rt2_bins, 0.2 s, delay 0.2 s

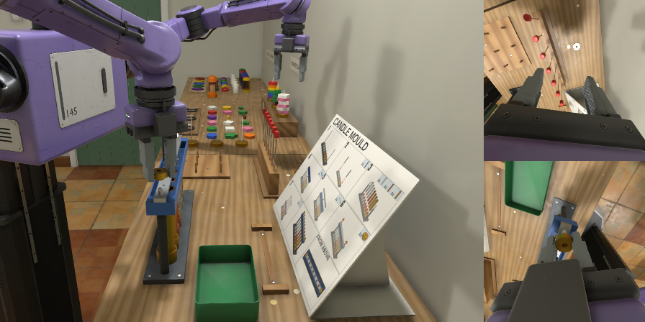R 372 -146 230, 0 0 -100, -65 -76 0, 28. L 500 470 322, 0 0 -100, 99 -11 0, 66. Base. Camera 685 -730 498, -25 90 -35, 96 27 2

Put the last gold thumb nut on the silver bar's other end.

0 128 129 124 128 128 128 207 128 128 128 128 128 128 77 128 128 128
